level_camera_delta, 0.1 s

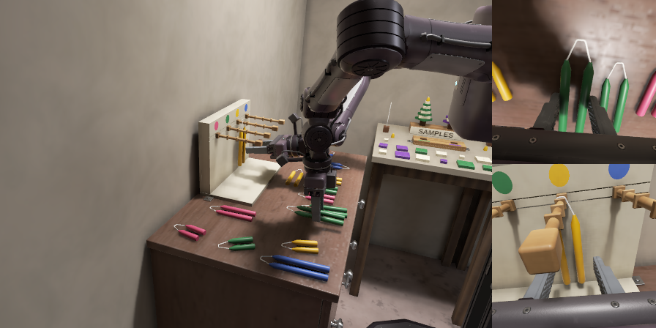R 35 401 1063, -92 20 34, 36 3 93, 53. L 200 467 780, 12 99 -3, 33 -1 94, 39. Base. Camera 501, 1 40 92, 100 -3 0

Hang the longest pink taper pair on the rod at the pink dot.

R532514539485495492500 L486473525519501521490 B500500500
